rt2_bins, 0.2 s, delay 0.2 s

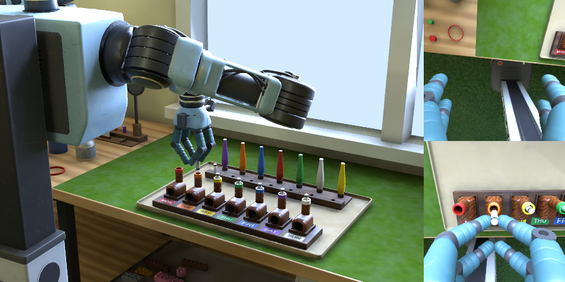R 365 -148 918, 0 0 -100, -10 -100 0, 5, tips 19 -10 131, 19 11 131, -19 7 129, -19 -7 129. L 323 182 1087, 0 0 -100, 0 -100 0, 112, tips 19 66 131, 19 -66 131, -19 -66 131, -19 66 131. Base. Camera -828 -816 1439, 84 43 -33, 46 -89 -1

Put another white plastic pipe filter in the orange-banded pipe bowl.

0 128 128 121 128 128 128 255 128 128 128 128 128 128 128 128 128 128 128 128 128 128 128 128 128 128 0 128 128 128 128 128 128 128 128 128 128 128 128 128 128 128
